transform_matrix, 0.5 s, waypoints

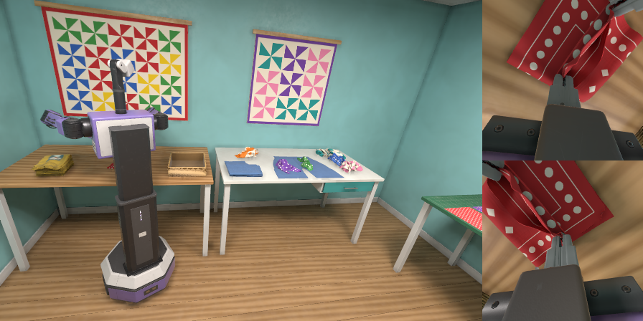R 522 -79 66, -22 -1 -98, 88 44 -20, 3. L 413 -8 66, 14 -30 -94, -11 -95 28, 2. Base. Camera -1482 330 881, 70 -60 -39, -62 -78 9
right matrix: -0.427 0.878 -0.217 0.522 0.900 0.436 -0.009 -0.079 0.087 -0.199 -0.976 0.066; gripper: 0.003
left matrix: 0.984 -0.113 0.137 0.413 -0.068 -0.952 -0.298 -0.008 0.164 0.284 -0.945 0.066; gripper: 0.002
base: 0.000 0.000 0.000

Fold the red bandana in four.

right matrix: -0.262 0.934 -0.243 0.544 0.964 0.263 -0.029 -0.046 0.037 -0.241 -0.970 0.037; gripper: 0.005
left matrix: 0.994 0.064 0.087 0.436 0.092 -0.929 -0.359 0.025 0.058 0.365 -0.929 0.038; gripper: 0.000
